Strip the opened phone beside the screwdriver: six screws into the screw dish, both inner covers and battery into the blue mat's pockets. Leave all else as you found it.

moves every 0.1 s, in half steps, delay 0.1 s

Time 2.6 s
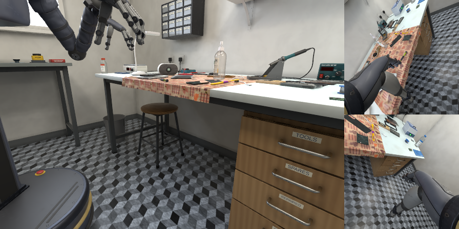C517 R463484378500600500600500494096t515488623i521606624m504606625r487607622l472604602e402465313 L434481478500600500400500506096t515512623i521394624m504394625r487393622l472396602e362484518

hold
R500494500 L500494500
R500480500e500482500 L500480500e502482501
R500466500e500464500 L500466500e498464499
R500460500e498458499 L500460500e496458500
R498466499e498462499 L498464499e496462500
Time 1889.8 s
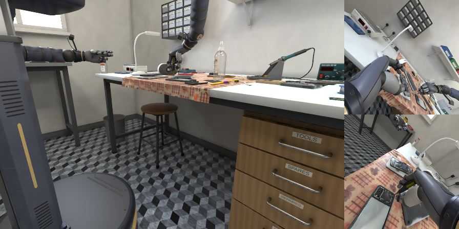C517 R501508503489599510424485563020t514529624i524565625m506565625r490542559l478541553e521416423 L403486529597500475475500403035t515478624i524428625m506428625r490460566l478461559e311483449

R502516497498502499500r500500504l500500503e503514492
R502516497498518499500r500500502l500500502e511512476
R502516494497538501500r500500502
R500516493499560502500
R499516494500576500500r500499501l500500501
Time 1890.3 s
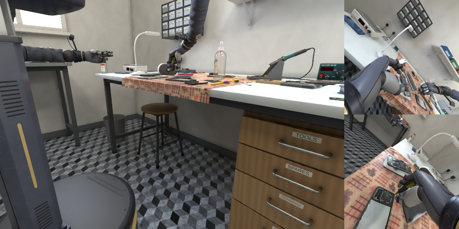C517 R501508502491599511434485573023t515528624i524566626m506566625r490541565l478540558e523416420 L403486529597500475475500403035t515478624i524428625m506428625r490460566l478461559e311483449

R498516496498582499500
R498516496498582499500
R496516495500582500500e498510506
R496516495499584502500e503552492
R498516492497584501500e497566501
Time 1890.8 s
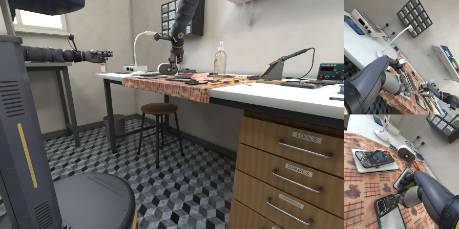C517 R500508503501599516501484599023t515528624i524566626m506566625r490540566l478539559e524410418 L403486529597500475475500403035t515478624i524428625m506428625r490460566l478461559e311483449

R500516493496584500500e485560524
R497516498496584500500e472550546
R496516500497582501500e462544559
R496516500497582501500e456538564
R497516498497582501500e450542563
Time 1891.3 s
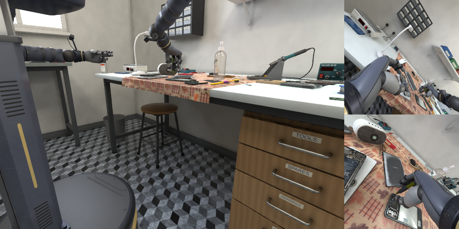C517 R500508503511599511571485569023t515528624i524566626m506566625r490540566l478540559e520423425 L403486529597500475475500403035t515478624i524428625m506428625r490460566l478461559e311483449

R497516498497568501500e456536550
R498516499497550501500e465526537
R499516497497528501500
hold
hold
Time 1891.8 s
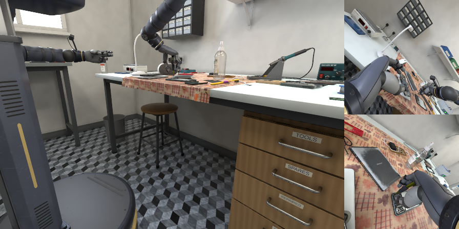C517 R499508503514599504596485522023t515528624i524566626m506566625r490540566l478540559e510429436 L403486529597500475475500403035t515478624i524428625m506428625r490460566l478461559e311483449

hold
hold
hold
hold
Rt500504500i500494500m500495500
hold
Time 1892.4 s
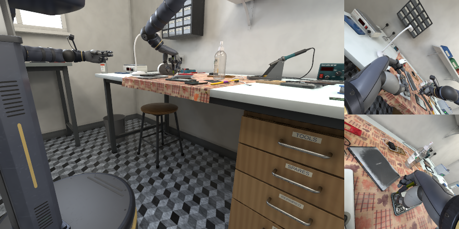C517 R499508503515599503596485522022t515528624i524566626m506566625r490540566l478540559e510430437 L403486529597500475475500403035t515478624i524428625m506428625r490460566l478461559e311483449

Rt500504500i500494499m500495500
Rt500503500i500494499m500495500
Rt500503500m500495500
Rt500503500i499500500m500496500
Rt500504500i499501500m500499500
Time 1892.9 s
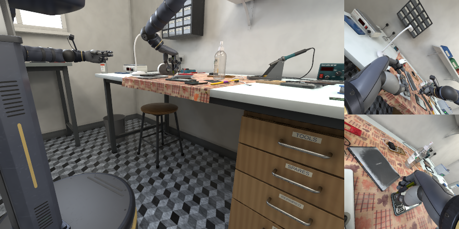C517 R500508503515599503596485522009t515534624i524558625m506558626r490540566l478540559e510430437 L403486529597500475475500403035t515478624i524428625m506428625r490460566l478461559e311483449

Rt500502500i499499500
Rt500504498i499496499m500497498
Rt501511496i499492498m499493497r500500498l501500498
Rt502517493i498489496m499490495r500500497
Rl501501497
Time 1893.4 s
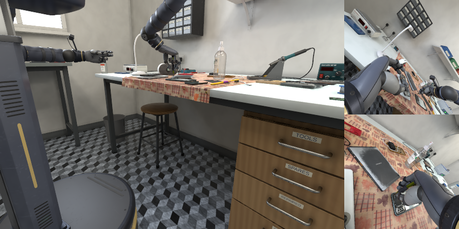C517 R500508503515599503596485522005t516537623i524558625m506556625r490540565l479540558e510430437 L403486529597500475475500403035t515478624i524428625m506428625r490460566l478461559e311483449

Rt501516494i498490496r500500497
R501518498m500495498r500500497l500500498
R502520497499498502500t501516494i498489496r500500497l500500498
R500520496499492502500r500500497l500500498
R500520496497488501500
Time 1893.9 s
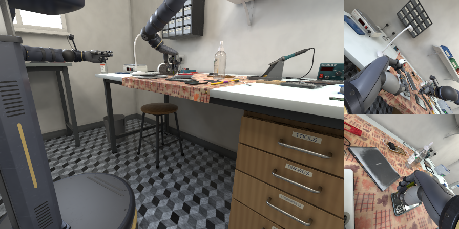C517 R500508503515599504596485523002t515538623i524557625m505553624r490540560l479540554e510430436 L403486529597500475475500403035t515478624i524428625m506428625r490460566l478461559e311483449

R502520497496484502500r500501497l500501498
R502520497496478502500
R502520494499474502500
R502520494499470502500r499501499l500501498
R502520494497468501500e519488479
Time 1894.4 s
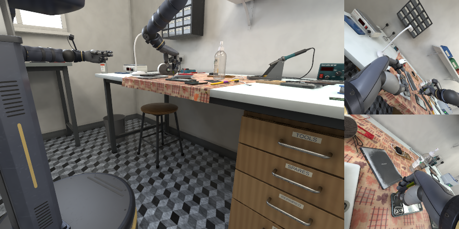C517 R500508503514599506590484541002t515538623i524557625m506553624r491541557l478541552e514428433 L403486529597500475475500403035t515478624i524428625m506428625r490460566l478461559e311483449

R502520494497464501500
R503520495496462502500i498489496r500502499
R503520495498460503500
R503520495499460502500
R502520494497460501500e516486475
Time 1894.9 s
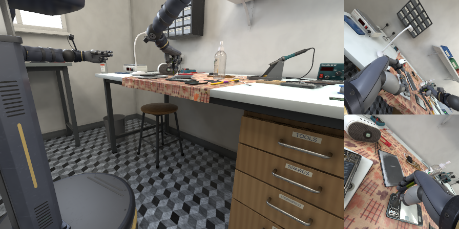C517 R500508502511599511570484569002t515538623i524556625m506553624r490543556l478542551e519424426 L403486529597500475475500403035t515478624i524428625m506428625r490460566l478461559e311483449

R503520495496460502500
R503520495496460502500
R504520493499460502500
R504520493499460502500
R503520495497460501500i497489496m500496499
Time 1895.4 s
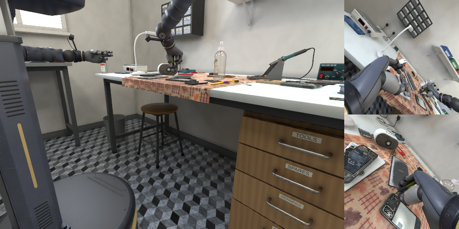C517 R500508502507599514540484590002t515538623i524556625m506553624r490543556l478542550e524419418 L403486529597500475475500403035t515478624i524428625m506428625r490460566l478461559e311483449

R503520495497460501500e510504473
R503520495497460501500
R505520496497460501500
R505520496496460502500
R505520496496460502500
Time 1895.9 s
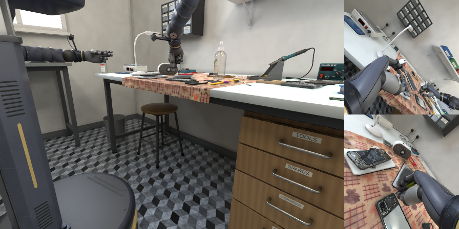C517 R501508502502599515503485599002t515538623i524557626m506553624r490543556l478542550e526417413 L403486529597500475475500403035t515478624i524428625m506428625r490460566l478461559e311483449

R505520496497460501500
R505520496497460501500t502515495m500497499
R504520498497460501500
R504520498497460501500m501498499
R503520495497460501500t502514495e493506519
